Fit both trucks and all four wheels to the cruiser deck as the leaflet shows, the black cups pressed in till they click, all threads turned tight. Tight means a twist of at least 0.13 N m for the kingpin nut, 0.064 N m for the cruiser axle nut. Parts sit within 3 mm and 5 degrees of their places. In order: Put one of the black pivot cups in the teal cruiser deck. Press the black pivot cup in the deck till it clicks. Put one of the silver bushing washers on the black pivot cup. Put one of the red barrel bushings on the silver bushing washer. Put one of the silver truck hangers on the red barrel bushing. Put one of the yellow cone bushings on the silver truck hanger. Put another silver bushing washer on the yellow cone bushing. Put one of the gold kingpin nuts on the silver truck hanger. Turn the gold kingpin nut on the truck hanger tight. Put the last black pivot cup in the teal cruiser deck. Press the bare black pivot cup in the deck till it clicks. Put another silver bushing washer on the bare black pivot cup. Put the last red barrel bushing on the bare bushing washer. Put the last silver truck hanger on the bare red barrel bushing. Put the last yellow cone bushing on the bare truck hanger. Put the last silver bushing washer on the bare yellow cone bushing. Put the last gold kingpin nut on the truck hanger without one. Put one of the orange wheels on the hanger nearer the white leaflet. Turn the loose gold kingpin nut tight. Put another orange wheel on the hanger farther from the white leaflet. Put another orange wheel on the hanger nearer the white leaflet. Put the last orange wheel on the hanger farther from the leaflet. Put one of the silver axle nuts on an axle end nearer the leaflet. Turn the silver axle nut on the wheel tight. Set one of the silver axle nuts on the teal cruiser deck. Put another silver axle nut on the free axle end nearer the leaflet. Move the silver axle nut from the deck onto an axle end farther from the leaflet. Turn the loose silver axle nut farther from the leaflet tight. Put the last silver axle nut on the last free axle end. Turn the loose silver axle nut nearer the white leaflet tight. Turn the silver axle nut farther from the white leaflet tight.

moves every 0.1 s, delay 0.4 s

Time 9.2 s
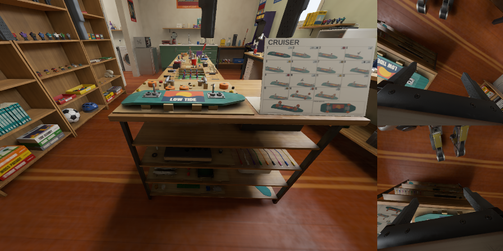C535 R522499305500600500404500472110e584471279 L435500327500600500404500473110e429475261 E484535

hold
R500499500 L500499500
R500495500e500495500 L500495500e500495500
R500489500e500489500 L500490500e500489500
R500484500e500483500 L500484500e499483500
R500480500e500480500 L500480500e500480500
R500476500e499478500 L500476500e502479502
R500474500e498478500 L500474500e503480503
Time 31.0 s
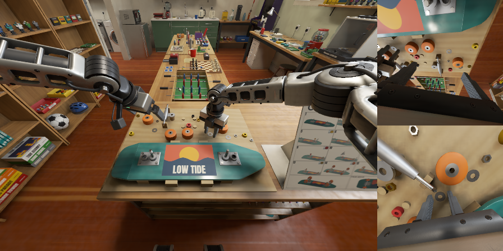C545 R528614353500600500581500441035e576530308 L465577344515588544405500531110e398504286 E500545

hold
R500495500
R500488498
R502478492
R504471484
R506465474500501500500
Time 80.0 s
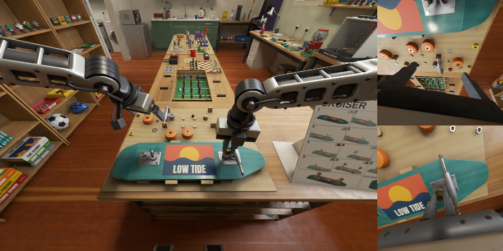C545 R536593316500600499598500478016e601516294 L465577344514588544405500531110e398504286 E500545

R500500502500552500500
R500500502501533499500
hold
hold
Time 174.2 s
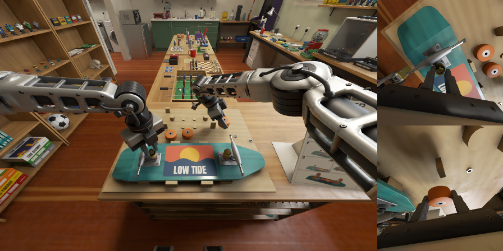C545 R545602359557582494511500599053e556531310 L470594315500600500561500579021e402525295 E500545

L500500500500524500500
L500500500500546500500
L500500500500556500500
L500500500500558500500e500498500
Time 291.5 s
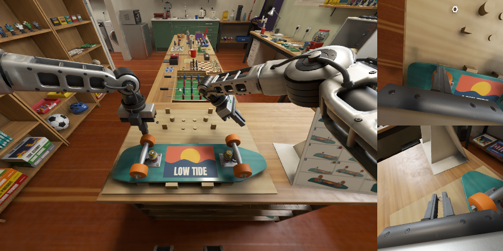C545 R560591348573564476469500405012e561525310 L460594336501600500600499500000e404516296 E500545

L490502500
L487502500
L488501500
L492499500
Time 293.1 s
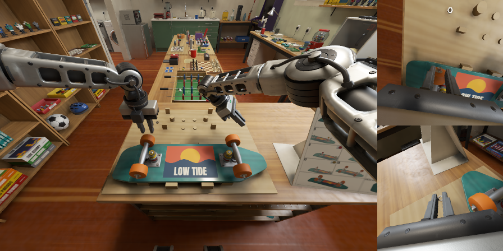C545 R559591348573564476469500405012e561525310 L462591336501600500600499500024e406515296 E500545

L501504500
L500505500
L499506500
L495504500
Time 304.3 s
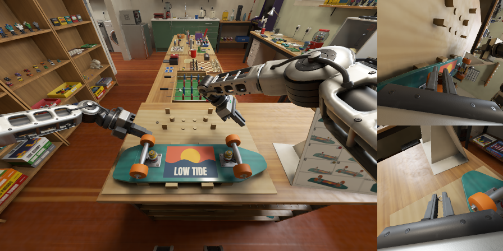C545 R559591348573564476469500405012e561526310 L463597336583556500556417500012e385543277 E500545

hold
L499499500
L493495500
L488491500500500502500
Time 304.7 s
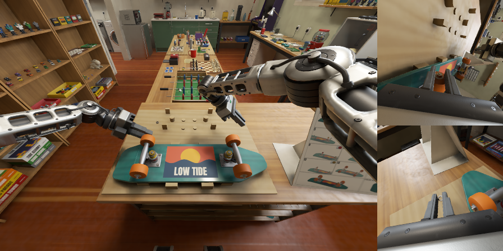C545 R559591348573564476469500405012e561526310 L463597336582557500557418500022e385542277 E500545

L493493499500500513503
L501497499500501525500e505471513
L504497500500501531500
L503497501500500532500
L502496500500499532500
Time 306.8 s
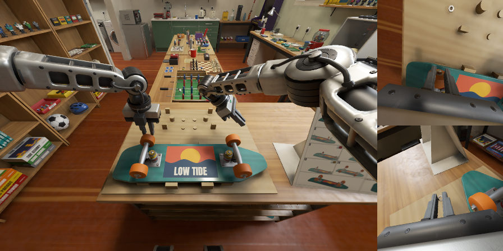C545 R559591348573564476469500405012e561525310 L462595336496600500600504500020e408516298 E500545

hold
hold
hold
L500500500500500498500
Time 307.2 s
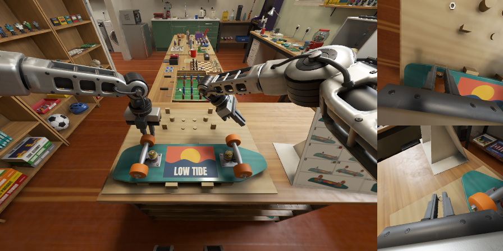C545 R559591348573564476469500405012e561525310 L462598336496600500600504500020e408517298 E500545

L501500500500500488500
L501500500500500476500
L502500499500500470500
L501499499500500472500
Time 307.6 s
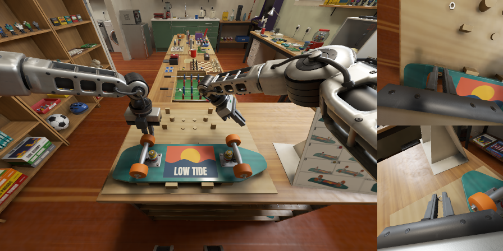C545 R559591348573564476469500405012e561525310 L462598336496600500600504499012e408517299 E500545

L501499500500500483500
hold
hold
hold
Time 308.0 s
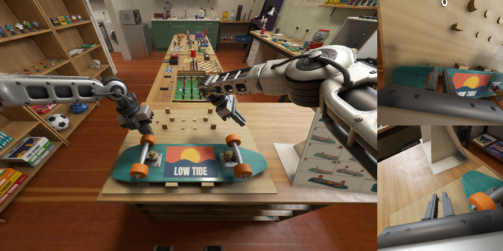C545 R560591348573564476469500405012e561525310 L463598336531595500595469500012e397524291 E500545

hold
L501500499499500487500
L502499499499500475500
L501499499500500470500
L501499499500500472500
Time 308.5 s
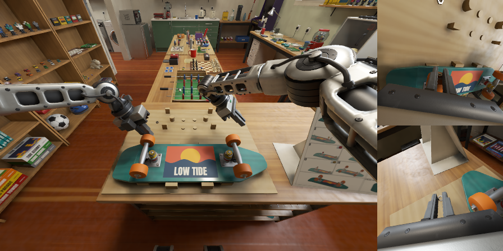C545 R559591348573564476469500405012e561525310 L463598336540592500592460500012e392527287 E500545

L500499500500500483500
hold
hold
L500500500500500499500
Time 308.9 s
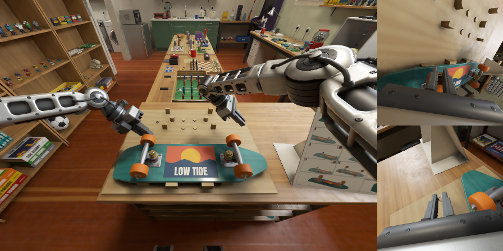C545 R560591348573564476469500405012e561525310 L464597336565576500576435500012e387535280 E500545

hold
L500500500500500499510
L500500500500500499509
hold
hold
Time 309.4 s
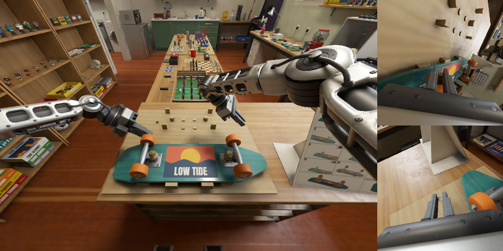C545 R559591348573564476469500405012e561525310 L464597336575566500566425500013e386539278 E500545

L496497499
L490491499
L485487500e495492494
L484487501e495490494
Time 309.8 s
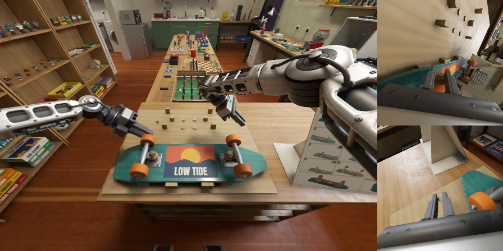C545 R559591348573564476469500405012e561525310 L464597336576565500565424500022e386540278 E500545

L487491507506503499500e498496498
L493497519516509498500e503507503
L500504531527515497500e510514512
L505510540536519497500
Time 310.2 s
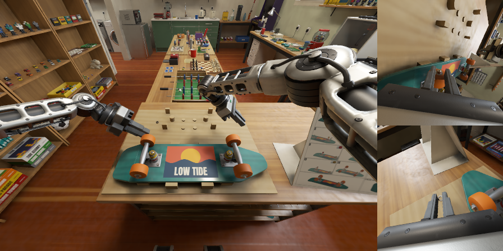C545 R559591348573564476469500405012e561525310 L459594336576565500565424500022e383537275 E500545

L508513544540520498500
L509515544542519499500
L510517542543518501500
L510520541544517503500
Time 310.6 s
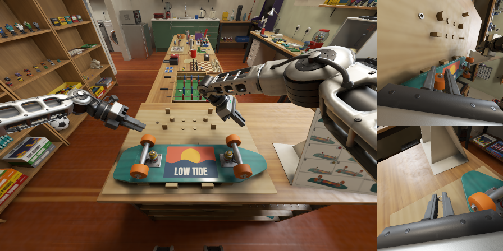C545 R559591348573564477469500405012e561526310 L456593344578562505561425475022e385540277 E500545

L509520535539514503500
L506517525529510503500
L503511515518506502500
hold
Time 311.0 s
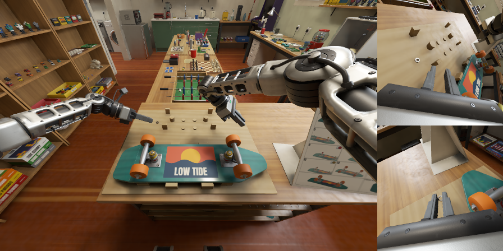C545 R559592348573564477469500405012e561526310 L460599363582554518545457421022e395551286 E500545

L500501501502500501500
hold
hold
L499507501
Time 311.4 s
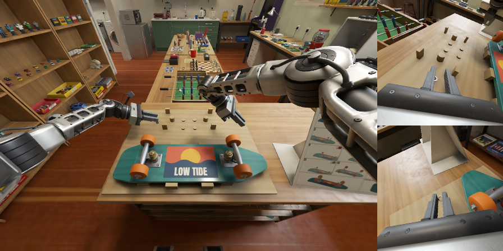C545 R559592348573564477469500405012e561526310 L463606374584547526531498405022e406560291 E500545

L499514501
L499515501
L499512501
L499509500
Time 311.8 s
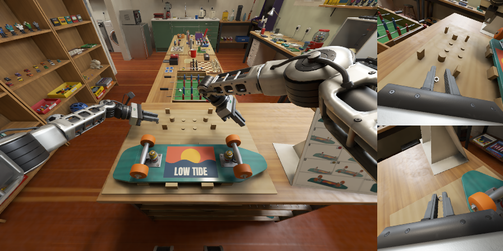C545 R559592348573564476469500405012e561526310 L463606374584547527531500405022e406560291 E500545

L499506500
hold
hold
L500501500500500500478
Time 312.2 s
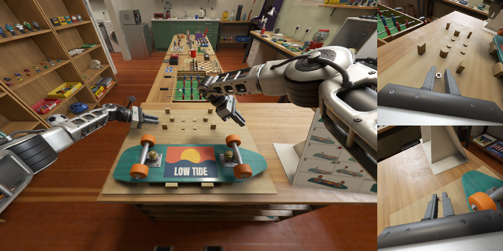C545 R559592348573564476469500405012e561526310 L463612375584547527531500405022e410563292 E500545

hold
hold
hold
hold
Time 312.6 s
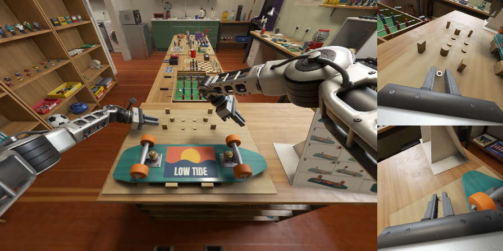C545 R559592348573564477469500405012e561526310 L462613375584547527531500405022e410563292 E500545

hold
L500482500
L500463500
L500452500
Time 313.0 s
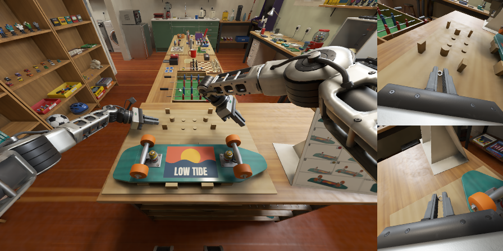C545 R559592348573564477469500405012e561526310 L462613375584547527531500405012e410563292 E500545

L500453500e482475498
L500453500
L500457500
L500474500
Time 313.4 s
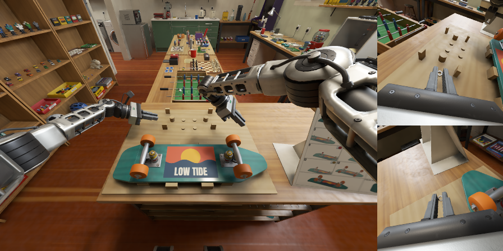C545 R559592348573564476469500405012e561526310 L462603375584547527531500405012e406560291 E500545

L500491500
hold
hold
R500493500
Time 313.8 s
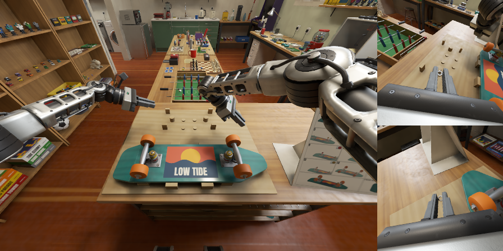C545 R559592348573564476469500405012e561526310 L462584375584547527531500405012e399550290 E500545

R500487500
R500489500
hold
hold
hold
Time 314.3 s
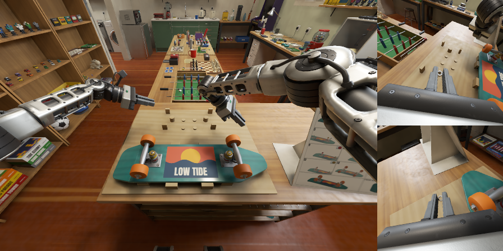C545 R559591348573564477469500405012e561525310 L462584375584547527531500405012e399549290 E500545

B496500500
B487500500
B473500500
B460500500
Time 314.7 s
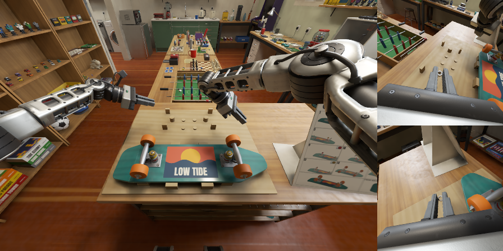C545 R559588348573564476469500405012e561523310 L462584375584547527531500405012e399549290 E500545

B450500500
B443500500
B439500499
B439500499
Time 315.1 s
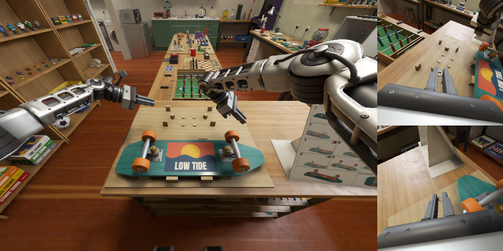C545 R559588348573564476469500405012e561523311 L462584374584547527531500405012e399549292 E500545

B444500500
B451500500
B461500500
B473500500
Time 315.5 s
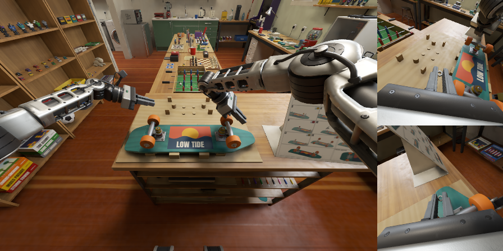C545 R559588348573564476469500405012e561523313 L462584375584547527531500405012e399549293 E500545

B488500500
hold
hold
hold
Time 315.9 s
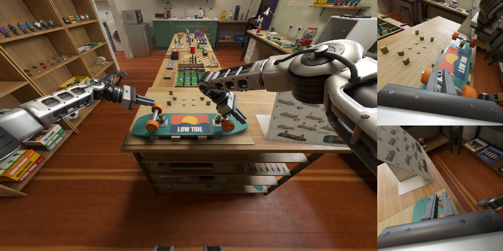C545 R559588348573564477469500405012e561523312 L462584375584547527531500405012e399549292 E500545

hold
L500499500
hold
hold
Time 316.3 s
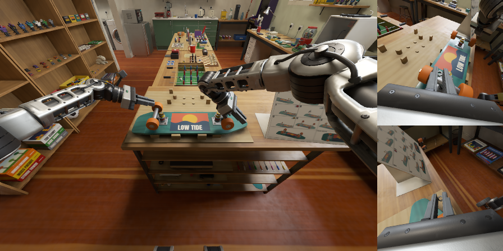C545 R560588348573564476469500405012e561523309 L462584374584547527531500405012e399549290 E500545

R500498499 L499497493511505508500
R499496499498497501500 L499496485524510518500
R498494500488482507500 L498496478532515525500
R497493500476466513500 L497499473535520530500
R497494500471458514500 L497502471536524533500
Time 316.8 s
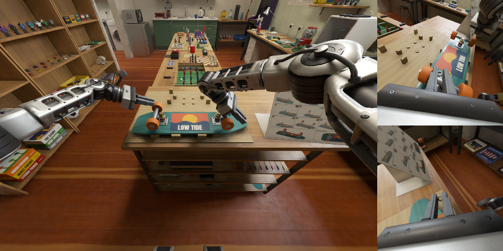C545 R559588348573564476469500405012e561523310 L462584375584547527531500405012e399549290 E500545

R496495500471456513500 L498504471534526534500
R495495500472455511500 L498506471531528535500
R495495499472454509500 L497507471528529537500
R494496499473452506500 L497510472525530538500
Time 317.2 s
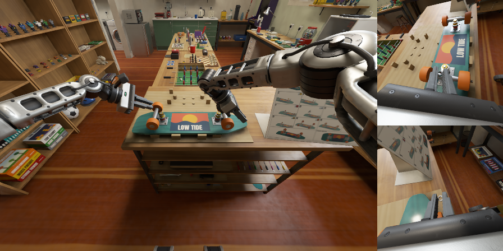C545 R559586348571568483496480402012e565519309 L461583366572561534502548412012e390544283 E500545

R494497498475451504500 L498512475521530537500e499491500
R493498498476451502500 L499512482515525530500e501494503
R493499498477451500500 L500509488510518520500e503497504
R492501498478450497500 L500506494504509510500
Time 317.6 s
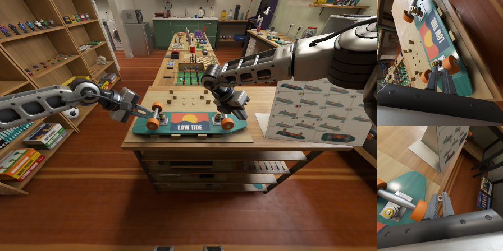C545 R557583348565576499559449438012e573514307 L460585353551575542440566454012e384538276 E500545

R492502497479449495500 L500502498501503503500
R493503498481449493500
R493503498482449491500e509492493
R493504498483449489500e507491493
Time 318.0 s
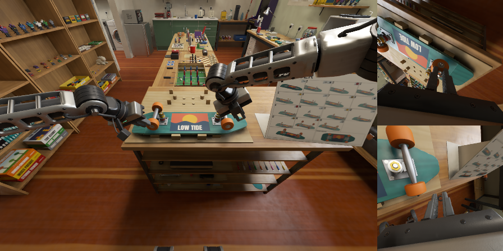C545 R553583347555581518578442523012e581509303 L460590344531583547407536499012e384536277 E500545

R493505498485449487500e508493494
R494506499487449485500e508495495
R494506499489449483500e511503496
R495506499490449481500e515507495
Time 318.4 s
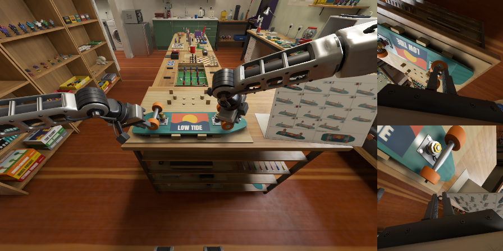C545 R550584346544583534528451583012e585505300 L460590344531583547406535500012e384536277 E500545

R495507500492450480500e517510495
R496507500494451478500e516513496
R495507500496452476500e516513496
R496507501498455477500e513510495
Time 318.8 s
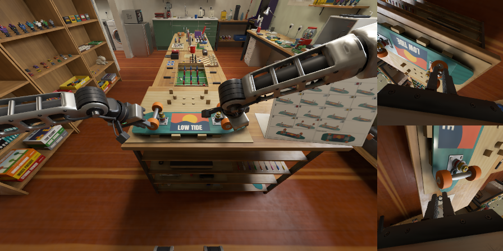C545 R548586345534582547460468586012e588505299 L460590344531583547406535500012e384536277 E500545

R497507501499462479500e511512496
R498505500500478487500e508511498
R499504499500492495500
hold
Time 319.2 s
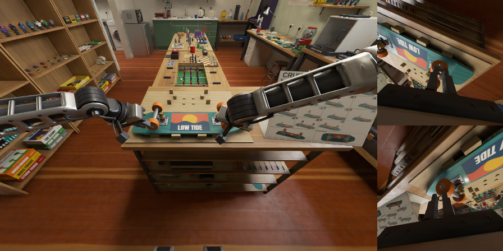C545 R545589345520578559406498535012e595510297 L460590344531583547406535500012e384536277 E500545

hold
hold
hold
hold
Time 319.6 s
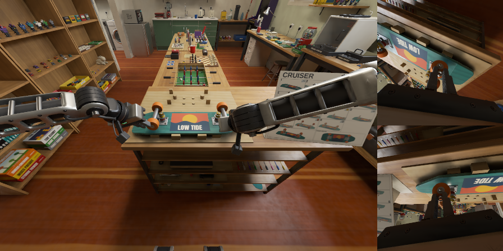C545 R544591345513575565402517499012e598514296 L460590344531583547406535500012e384536277 E500545

R500500501
hold
R500500501
hold
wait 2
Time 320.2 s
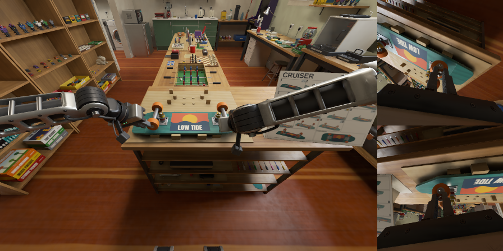C545 R544592345513575565402517499012e598514296 L460590344531583547406535500012e384536277 E500545

R500511498500501500500
R501520496500502500500
R502516498
R501507501
hold
R500501501
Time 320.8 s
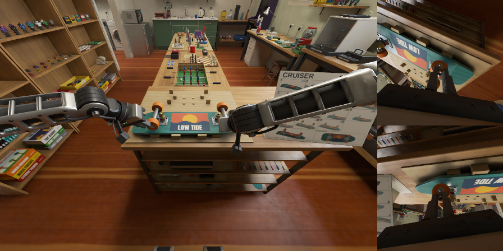C545 R544593345513575565402517500012e598515297 L460590344531583547406535500012e384536277 E500545

hold
hold
R500500501
R500500502
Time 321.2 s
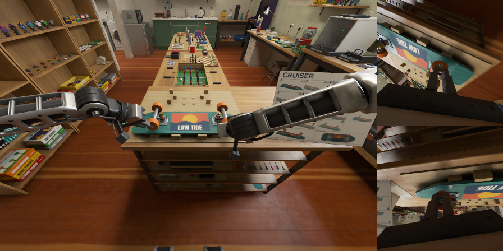C545 R545598345514575565402517501012e597518298 L460590344531583547406535500012e384536277 E500545

R500501503
R500501503
R500500503
R500500503
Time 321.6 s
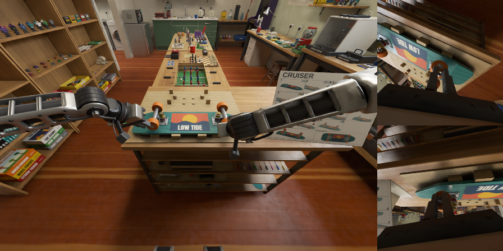C545 R545598345514575565402518501012e597518298 L460590344531583547406535500012e384536277 E500545

hold
R500500502500500502500
R500500502500500512500
R499500502500500523500e535514476
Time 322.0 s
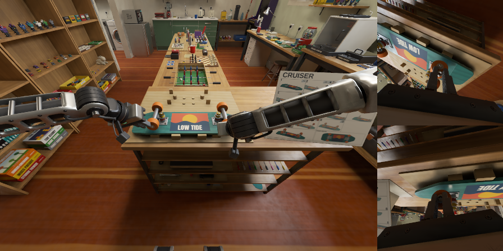C545 R545598346514575565402518501012e597518298 L460590344531583547406535500012e384536277 E500545

R499500502500500527500e540524469
R499500501500501526500
R499500499500501516500
R500500496
R500500496500500501500
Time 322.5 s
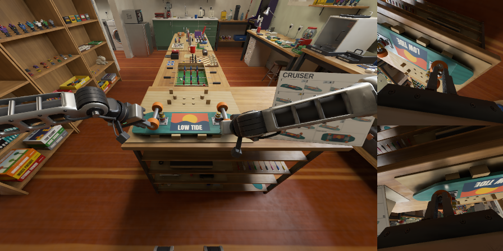C545 R545598347501577564400500501012e605521293 L460590344531583547406535500012e384536277 E500545

hold
R500500497
L500500500
R500500498500500500510 L500501500
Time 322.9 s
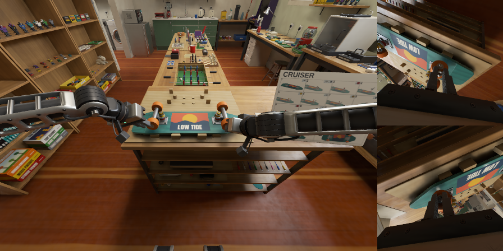C545 R544598346482574565403476501012e614526284 L460590344531583546406535500012e384536277 E500545

R500500498500500500508 L502507500
L505513499
L506516499
R500499499 L505516500
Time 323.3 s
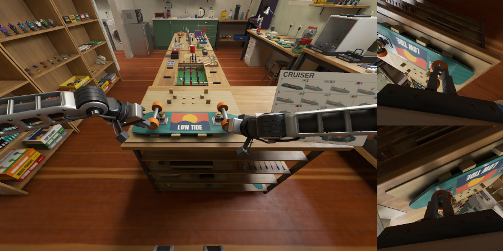C545 R544598346482574565403476501012e614526284 L460590344531583546406535500012e384536277 E500545

R502494495 L504511501501500501500
R503490491498500499504 L502505502
R502491494492499497500 L501501501500500500500
R501494499484499494500
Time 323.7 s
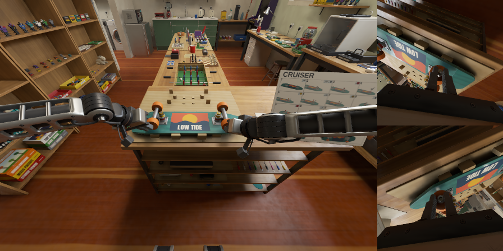C545 R544598345482574565403475501020e614527284 L462595344531583547406535500012e386538278 E500545

R501495503478498492500e484479515
R500496504474497491500e478484520
R499497504472497491500
R499496504471497491500
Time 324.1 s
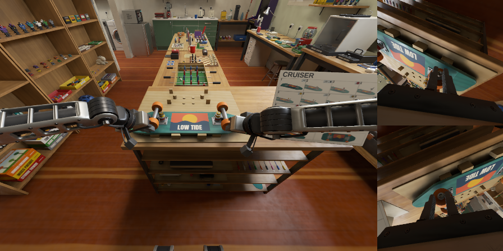C545 R545594343484580558402479502024e615523282 L463597345530583547406534500012e387539280 E500545

R498496503475497493500
R498498502482497496500
R500500501490498498500
hold
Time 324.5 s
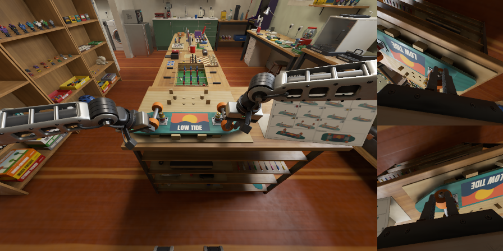C545 R546593345494597523400493504024e606516291 L463598345530583547406534500012e387539280 E500545

hold
hold
R500500500 L500501502
L500501504
